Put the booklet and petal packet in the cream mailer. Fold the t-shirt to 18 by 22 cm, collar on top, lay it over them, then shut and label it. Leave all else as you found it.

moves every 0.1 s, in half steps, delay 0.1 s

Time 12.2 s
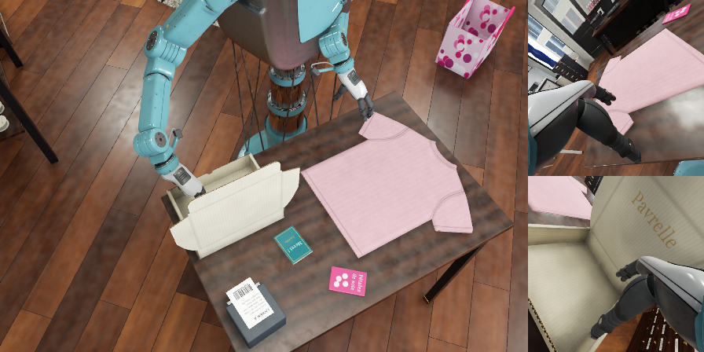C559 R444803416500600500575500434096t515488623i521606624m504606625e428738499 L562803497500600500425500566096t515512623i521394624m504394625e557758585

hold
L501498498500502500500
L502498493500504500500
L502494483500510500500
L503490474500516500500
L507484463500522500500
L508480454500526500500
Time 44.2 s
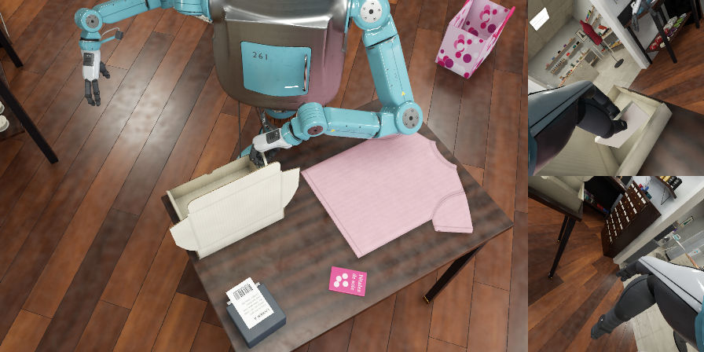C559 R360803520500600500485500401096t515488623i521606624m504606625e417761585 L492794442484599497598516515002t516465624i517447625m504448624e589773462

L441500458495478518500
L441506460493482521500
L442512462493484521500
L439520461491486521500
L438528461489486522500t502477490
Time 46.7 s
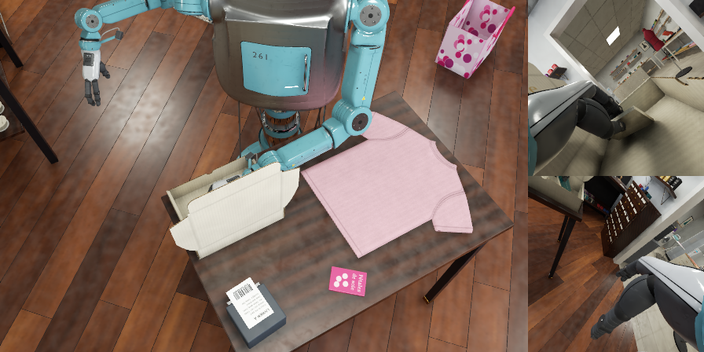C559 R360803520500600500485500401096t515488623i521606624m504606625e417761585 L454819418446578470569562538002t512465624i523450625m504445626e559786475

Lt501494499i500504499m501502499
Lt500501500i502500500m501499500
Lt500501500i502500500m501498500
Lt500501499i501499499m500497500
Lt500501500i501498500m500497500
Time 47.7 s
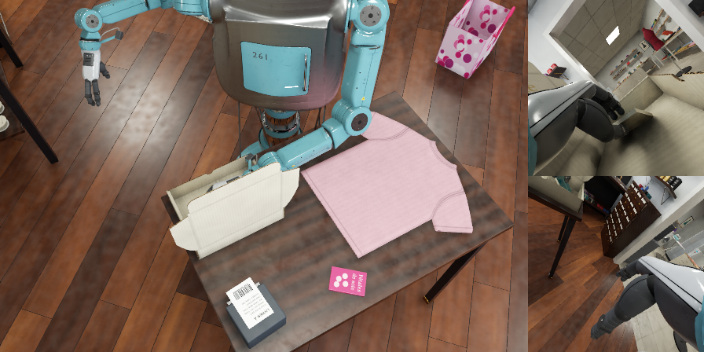C559 R360803520500600500485500401096t515488623i521606624m504606625e417761585 L454820418446579470569562538020t513473624i524439625m504437626e558786475

Lt501505500i499495500m500495500
hold
Lm500497500
Lt500503500i500497500m500498500
Lt500505500i500494500m500495500
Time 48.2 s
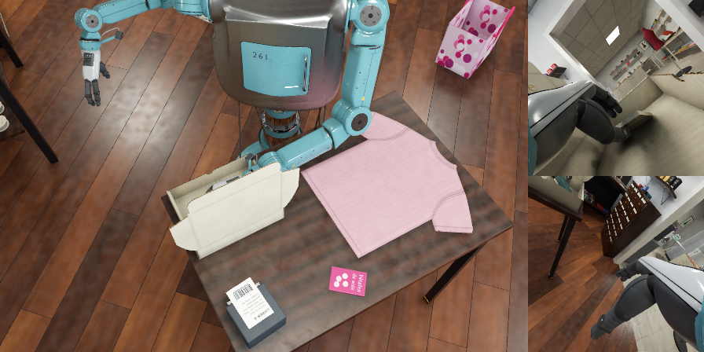C559 R360803520500600500485500401096t515488623i521606624m504606625e417761585 L454820418446579470569562538032t515478624i521431626m504431626e558786475

hold
hold
Lt500502500i500498500m500498500
Lt500506500i500495500m500494500
hold
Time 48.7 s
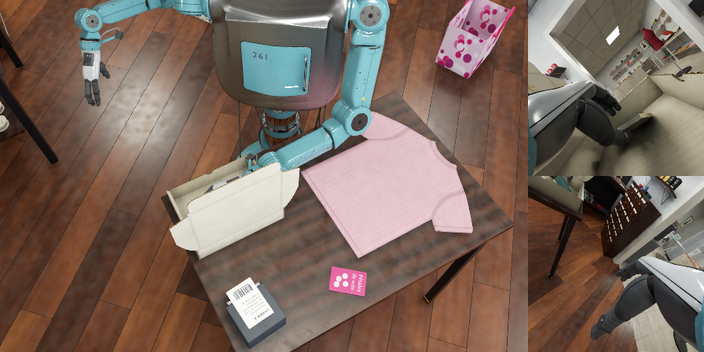C559 R360803520500600500485500401096t515488623i521606624m504606625e417761585 L454820418446579470569562538042t515483624i521425626m504426626e558786475

hold
hold
hold
Lt501503500i500497500m500497500
Lt501505500i500495500m500495500
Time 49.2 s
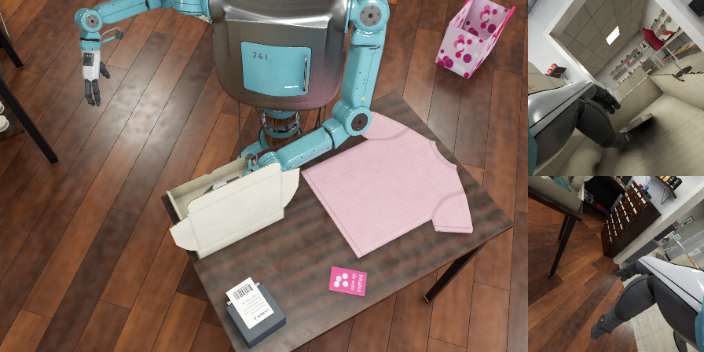C559 R360803520500600500485500401096t515488623i521606624m504606625e417761585 L454820418446579470569562538053t514489624i521421626m504420626e558786475

hold
hold
Lt500503500i500497500m500497500
Lt500505500i500494500m500495500
hold
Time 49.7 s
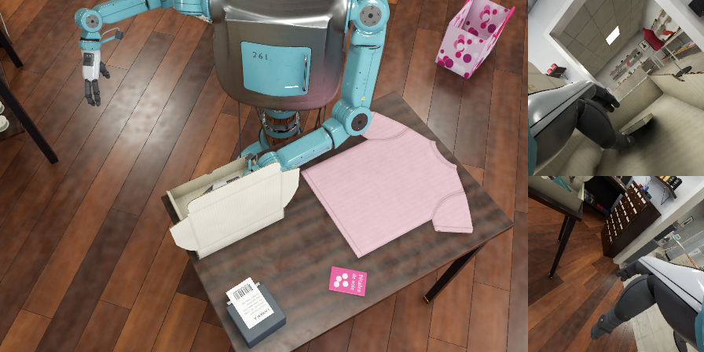C559 R360803520500600500485500401096t515488623i521606624m504606625e417761585 L454820418446579470569562538063t515494624i522416626m504415626e558786475

hold
Lt500504500i500497500m500497500
Lt500506500i500495500m500495500
Lt500505500
hold
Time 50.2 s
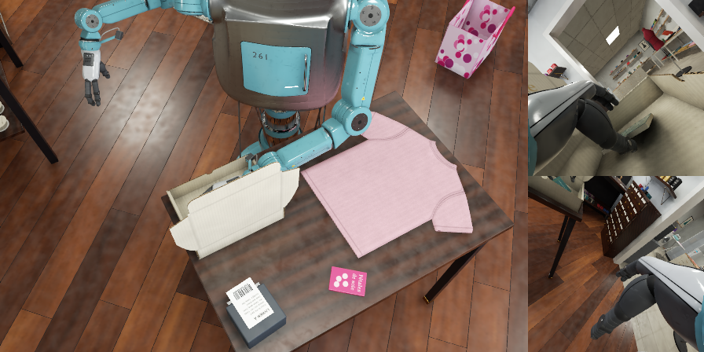C559 R360803520500600500485500401096t515488623i521606624m504606625e417761585 L454820418446579470569562538077t515501624i522409626m504409626e558786475

Lt500503500i499496500m500495500
Lt500504500i499496500
hold
Lt500501500
Lt500498500
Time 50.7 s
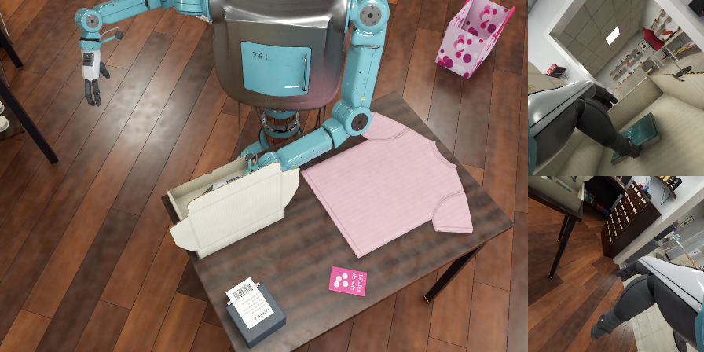C559 R360803520500600500485500401096t515488623i521606624m504606625e417761585 L454820418446579470569562538090t515507624i521402626m504403626e558786475

Lt500497500
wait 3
L502500501
L507500502
L512498505
L512498507
L514500506
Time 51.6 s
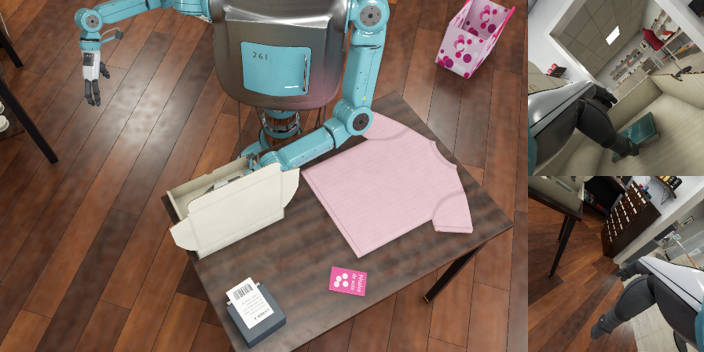C559 R360803520500600500485500401096t515488623i521606624m504606625e417761585 L455820418446579470569562538087t515504624i521402626m504402626e560787476

L514500506
L512500507
L508498506
hold
hold
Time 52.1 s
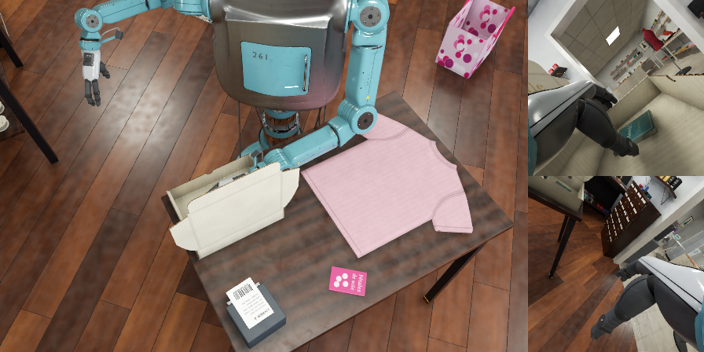C559 R360803520500600500485500401096t515488623i521606624m504606625e417761585 L458820420446579470569562538087t515504624i521402626m504402626e563788477

L500500500
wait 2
L502496499
L504492501
L507486504503500497500
L510480506504500493500
L514470506504500491500
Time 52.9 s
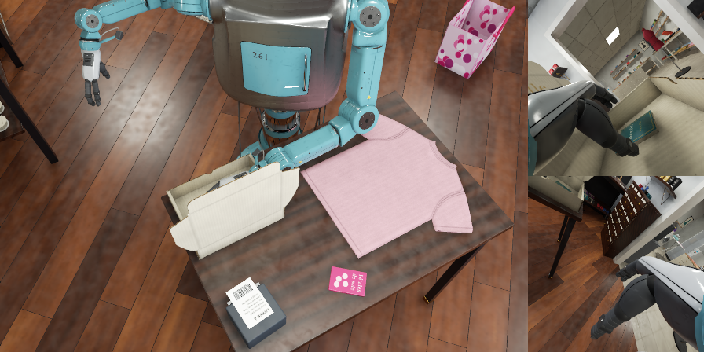C559 R360803520500600500485500401096t515488623i521606624m504606625e417761585 L459818420447579471569561538087t515504624i521402626m504402626e564788478

L521466509506498490500
L528464513507498488500
L535464515508496485500
L545464519510494485500
L554466525512494482500
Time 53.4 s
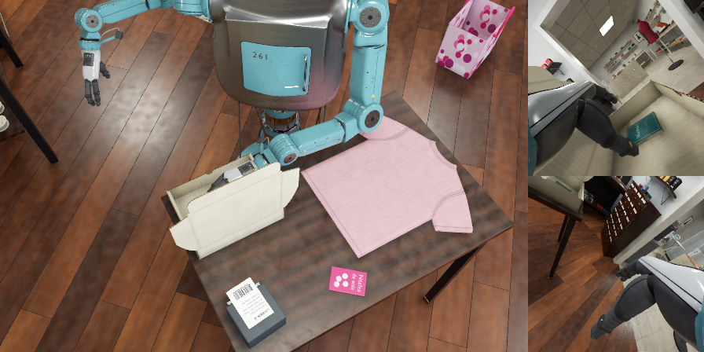C559 R360803520500600500485500401096t515488623i521606624m504606625e417761585 L466809423456586474575551543087t515504624i521402626m504402626e568789480

L566468530513492480500
L573472534513492478500
L577480533513490480500
L577490533514490482500
L581500532512488484500
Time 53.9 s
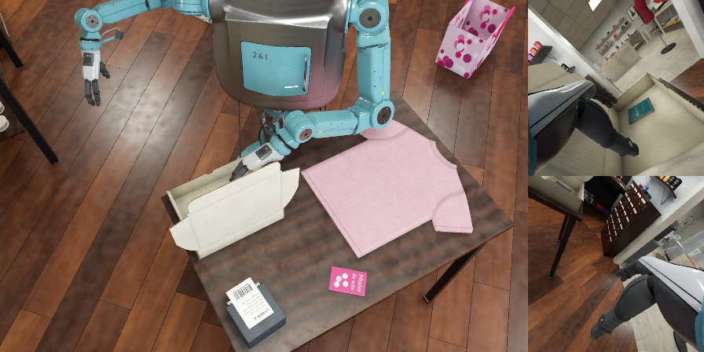C559 R360803520500600500485500401096t515488623i521606624m504606625e417761585 L484802431473594482578533553087t515504624i521402626m504402626e577789482

L585502531511488487500
L587504530509488489500
L587504530509486489500
L586504526509486489500
L584504521509488489500
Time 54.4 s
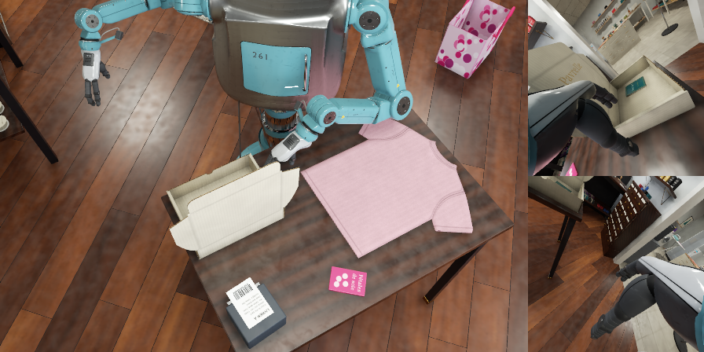C559 R360803520500600500485500401096t515488623i521606624m504606625e417761585 L507802440485598488574519564087t515504624i521402626m504402626e592787490

L581506515509488489500
L577506508509486489500
L580508497508484492500
L585510485507482494500
L588510472503482497500
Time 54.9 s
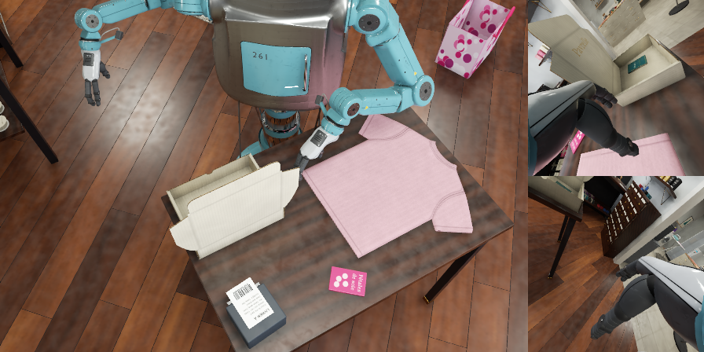C559 R360803520500600500485500401096t515488623i521606624m504606625e417761585 L529803443495600495566507574087t515504624i521402626m504402626e608781496

L586512460503482497500
L578514450503482497500
L565514441503482497500
L548514433501482498500
L533514425499484498500
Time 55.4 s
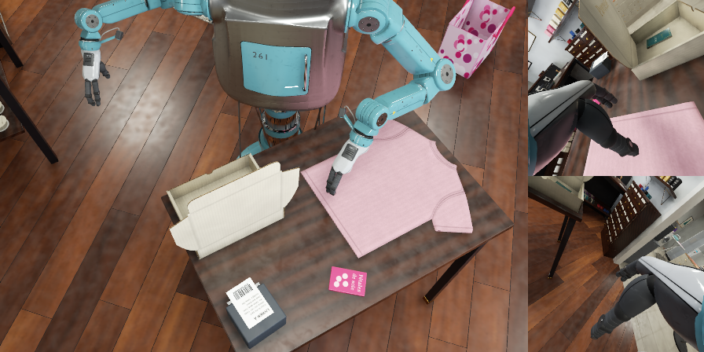C559 R360803520500600500485500401096t515488623i521606624m504606625e417761585 L550807433498600498553503585087t515504624i521402626m504402626e620771499

L522516419499484498500
L516518415500484500500
L511520412500486500500
L508520409500486500500
L504520410498484501500
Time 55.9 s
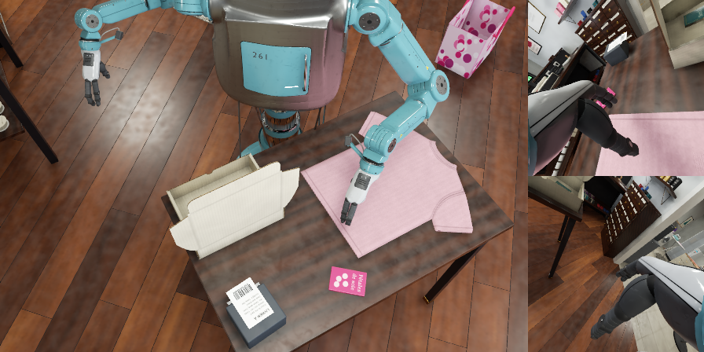C559 R360803520500600500485500401096t515488623i521606624m504606625e417761585 L556811411499600499541502591087t515504624i521402626m504402626e613774489

L501520411498484499500
L499522413498486499500
L498522416498488501500
L494524423498490501500
L491524428499492498500
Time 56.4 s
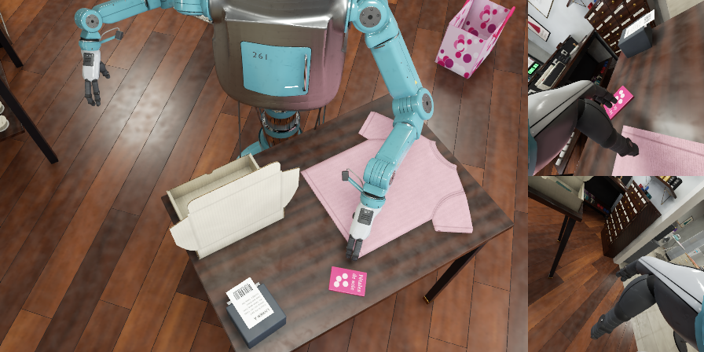C559 R360803520500600500485500401096t515488623i521606624m504606625e417761585 L557817388499600499528502596087t515504624i521402626m504402626e600776474

L488522435498492499500
L489520443498494499500
L487518452498494501500
L489514459
L491512467498496501500
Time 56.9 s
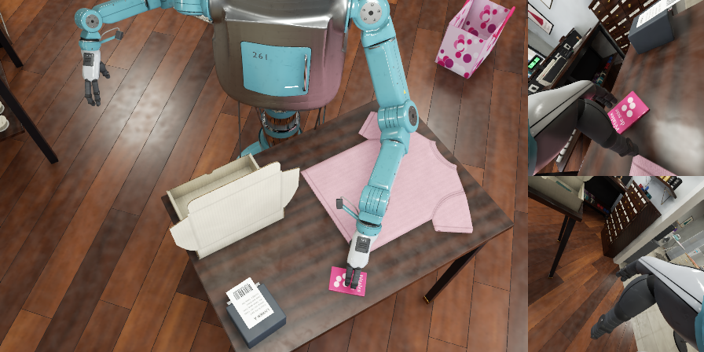C559 R360803520500600500485500401096t515488623i521606624m504606625e417761585 L554823371499600499522502598087t515504624i521402626m504402626e587774462

L493510475499496498500
L493508483
L497504488
hold
hold
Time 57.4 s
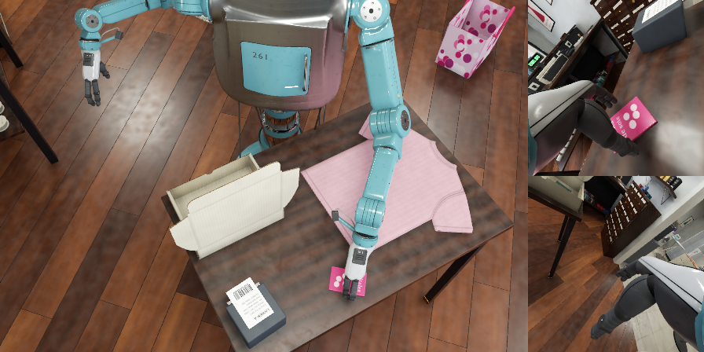C559 R360803520500600500485500401096t515488623i521606624m504606625e417761585 L552825365500600499520501598087t515504624i521402626m504402626e581771457

hold
L500502500
L500506500
L500510500
L500510500
L499510498
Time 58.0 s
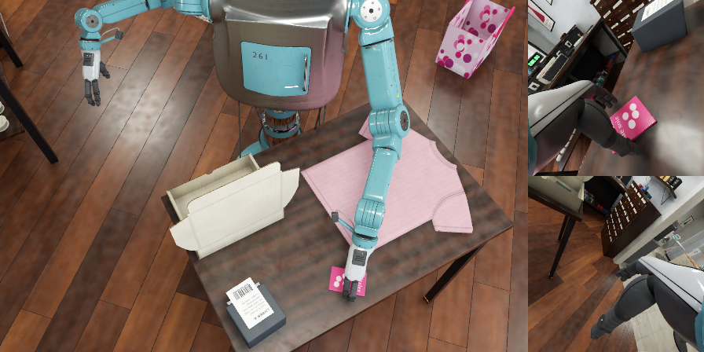C559 R360803520500600500485500401096t515488623i521606624m504606625e417761585 L552826365500600498520502598087t515504624i521402626m504402626e581771457

L499510498
L499510498
L500510500
L500510500
L500510500
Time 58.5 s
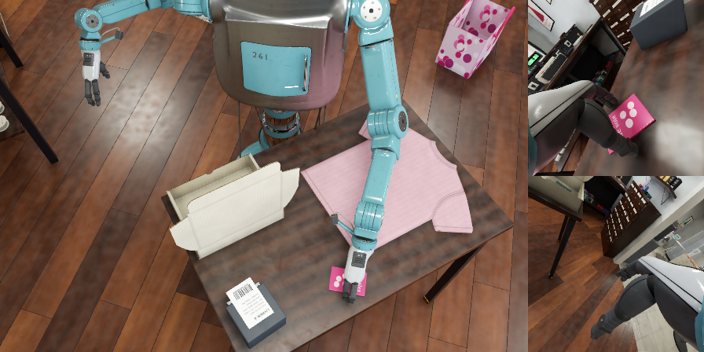C559 R360803520500600500485500401096t515488623i521606624m504606625e417761585 L552829365499600498520502598087t515504624i521402626m504402626e580771457

L498510501
L498510499
L500512500m500499500
L501500502
Lm500498500
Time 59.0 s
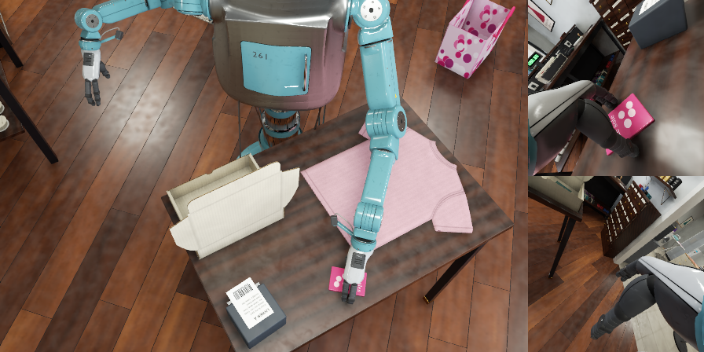C559 R360803520500600500485500401096t515488623i521606624m504606625e417761585 L552830364499600498520502598088t515506624i521402626m504403625e579771457

hold
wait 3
Lt500494500i500505500m500505500
Lt500488500i500510500m500511500
Lt500488500i500510500m500512500
Lt500496501i501500500m500501500
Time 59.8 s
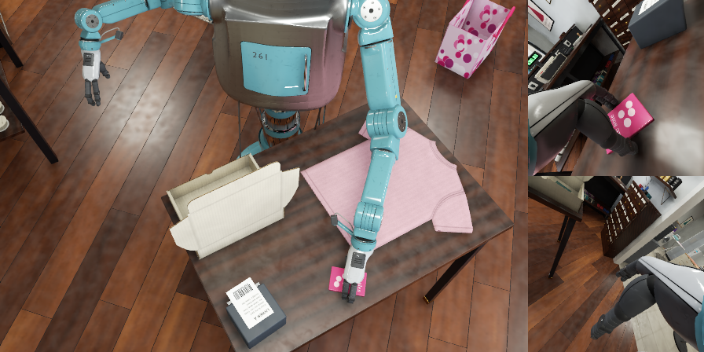C559 R360803520500600500485500401096t515488623i521606624m504606625e417761585 L552830365500600498520502598079t515501624i521407626m504406625e579772457

Lt501489500i500505500m500502500
Lt501483500i500509500m500504500
Lt501482499i500511500m500506499
Lt501484499i500510500m500506499
Lt501484499i500510500
hold
Lt501484499
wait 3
L500498500
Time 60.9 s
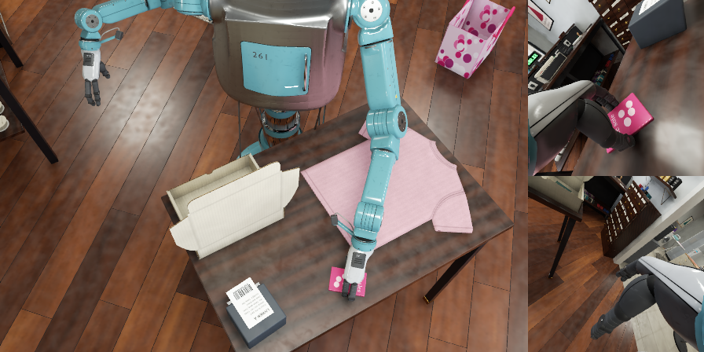C559 R360803520500600500485500401096t515488623i521606624m504606625e417761585 L552830365500600499520501598065t515492625i521413626m504412625e579771457

L500494500
L500488500
L500482500
L500480500500502500500
L501482502
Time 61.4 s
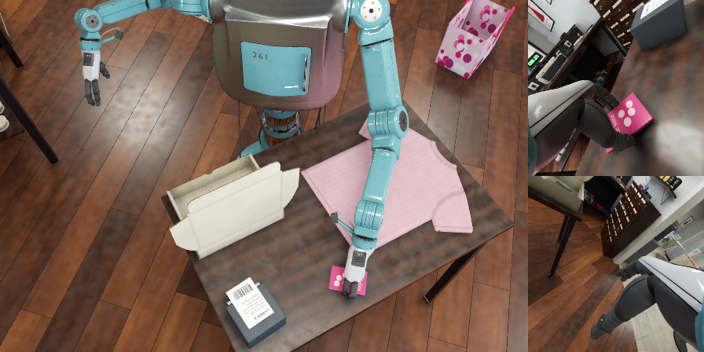C559 R360803520500600500485500401096t515488623i521606624m504606625e417761585 L552827365500600498520502598064t515492625i521413626m504412625e580771457

L500484508500504500500
L502486514500506500500
L503488518
L502490522500504500500
L502492524500504500500
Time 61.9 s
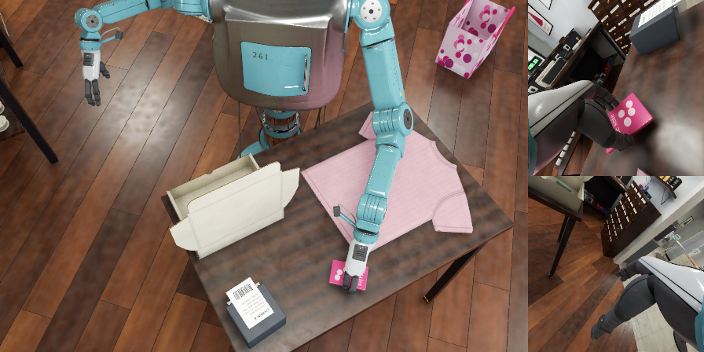C559 R360803520500600500485500401096t515488623i521606624m504606625e417761585 L553823368500600498523502597064t515492625i521413626m504412625e584772459

L503494526500504500500
L503496520500504500500
L502498514
hold
hold
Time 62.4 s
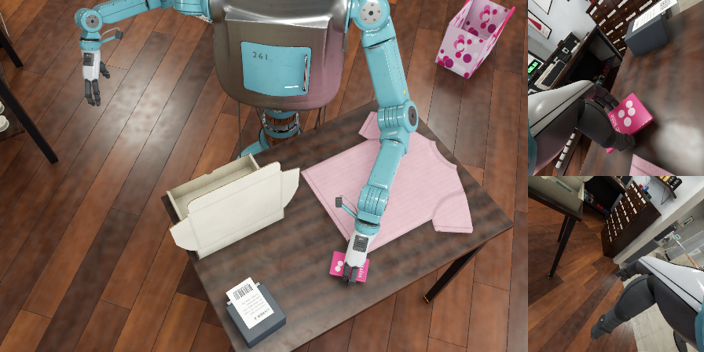C559 R360803520500600500485500401096t515488623i521606624m504606625e417761585 L553822373500600498526502596064t515492625i521413626m504412625e588774463

L500500500
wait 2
L501500504
L502498506
L503494512500502500500t500484499
L505492517500504500500
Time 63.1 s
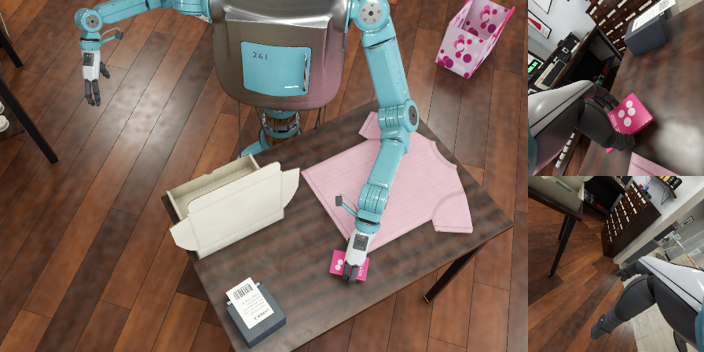C559 R360803520500600500485500401096t515488623i521606624m504606625e417761585 L553821374500600498527502596064t515492625i521413626m504412625e589775464

L507490525502506499500
L508488531502506499500
L511484539500506500500
L508484545501508502500
L508480552501510502500
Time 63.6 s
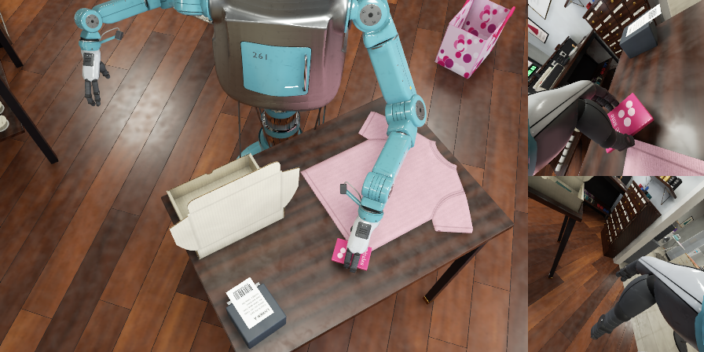C559 R360803520500600500485500401096t515488623i521606624m504606625e417761585 L555818382500600498532502595064t515492625i521413626m504412625e595776469

L508478558502510499500
L505478565502512499500
L504478567500514500500
L500476570500514500500
L497476573502514501500
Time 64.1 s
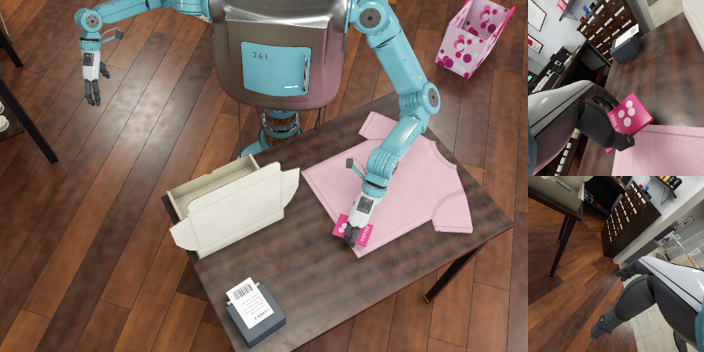C559 R360803520500600500485500401096t515488623i521606624m504606625e417761585 L557812398499600498542502591064t515492625i521413626m504412625e606775479

L494478576502516501500
L490478577502516499500
L488480578502516499500
L486480576500516500500
L483482573501516502500
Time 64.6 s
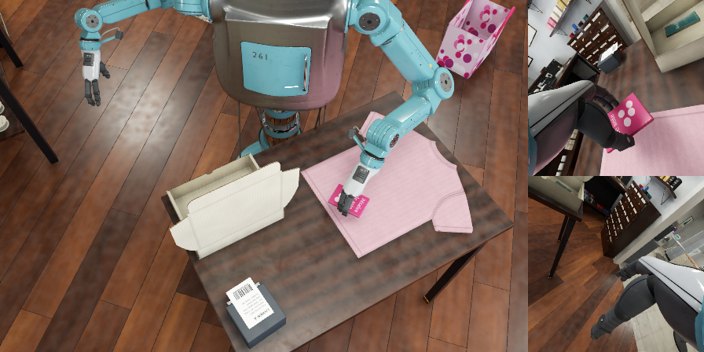C559 R360803520500600500485500401096t515488623i521606624m504606625e417761585 L554806419499600499554502584064t515492625i521413626m504412625e617771490

L478484570502516501500
L472486566502516499500
L462488560502516499500
L450490553500514500500
L436490546500514500500
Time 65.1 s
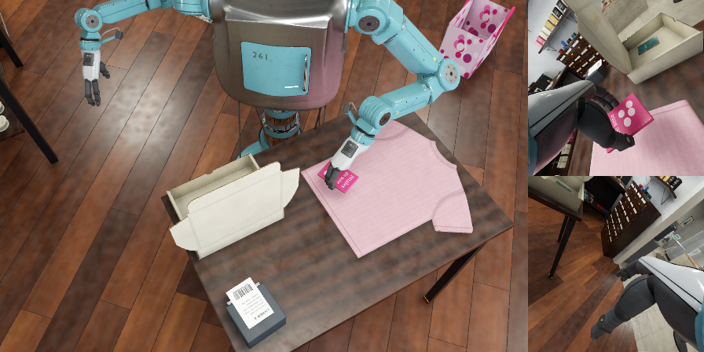C559 R360803520500600500485500401096t515488623i521606624m504606625e417761585 L547802436499600499566502575064t515492625i521413626m504412625e621769496

L426490539500512500500
L419490530500512500500
L419492522502514501500
L423496513502514501500
L428498501500512500500
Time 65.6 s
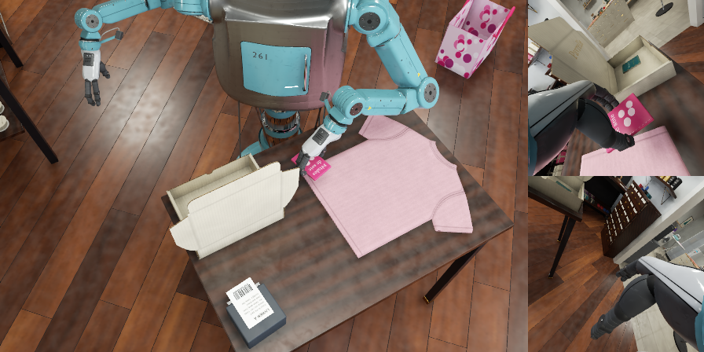C559 R360803520500600500485500401096t515488623i521606624m504606625e417761585 L527800445499600500574501567064t515492625i521413626m504412625e608779490

L428498493500510500500
L427500485500508500500
L424500479501508502500
L421500476501508502500
L422500473500510500500
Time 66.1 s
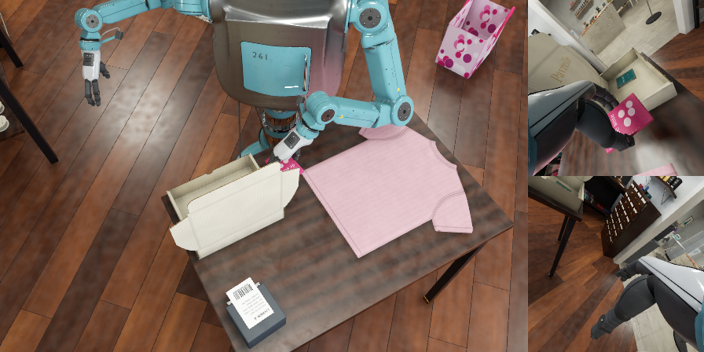C559 R360803520500600500485500401096t515488623i521606624m504606625e417761585 L507800442499600500580501561064t515492625i521413626m504412625e589785480

L424500473498510501500
L428500472499508502500
L427508468499508502500
L425520469500508500500e450480462
L431536469500508500500e458480466
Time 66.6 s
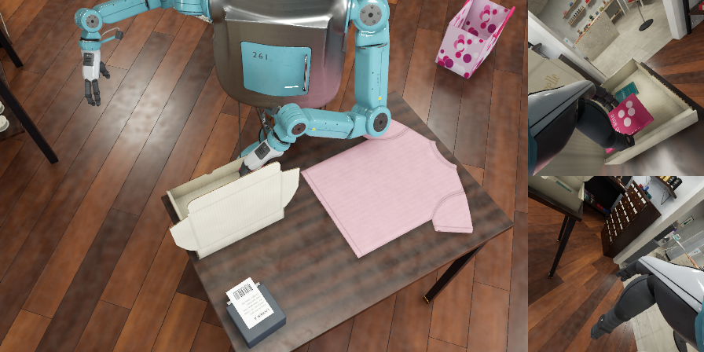C559 R360803520500600500485500401096t515488623i521606624m504606625e417761585 L487801434499600500584501554064t515492625i521413626m504412625e571784470

L443546472500506500500e464488483
L462548483499506502500
L481546491499504502500
L493550496
L495548497
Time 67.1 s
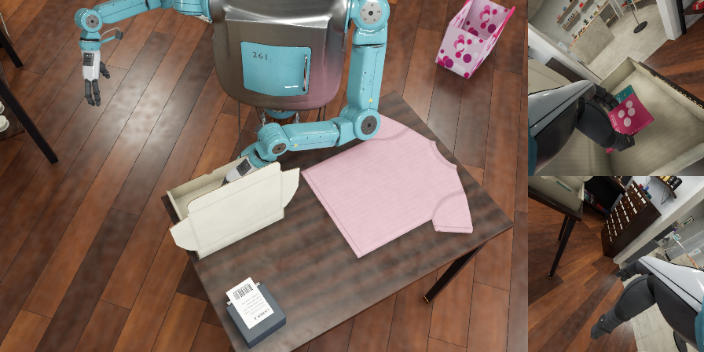C559 R360803520500600500485500401096t515488623i521606624m504606625e417761585 L476813429499600500587501549064t515492625i521413626m504412625e563781466

L498546499
L500540500
L501534502
L500526500
L500518500
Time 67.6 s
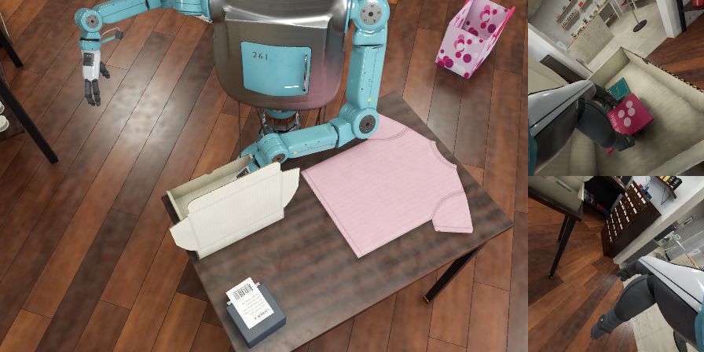C559 R360803520500600500485500401096t515488623i521606624m504606625e417761585 L475824428499600500587501549064t515492625i521413626m504412625e563783469

L500512500
hold
hold
hold
L500502500
L500506500
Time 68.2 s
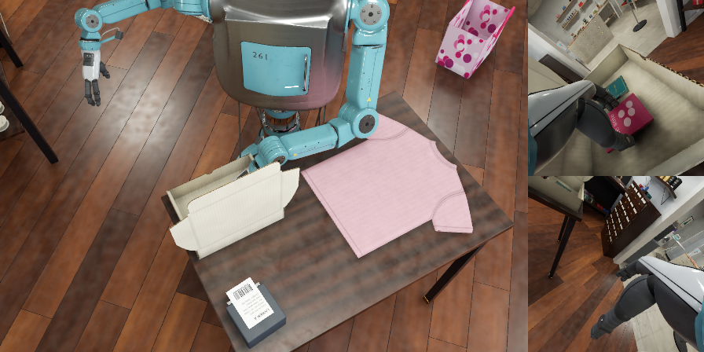C559 R360803520500600500485500401096t515488623i521606624m504606625e417761585 L475826428499600500587501549064t515492625i521413626m504412625e562784470

L500510500
L500510500
L500510500
L500510500
L500510500
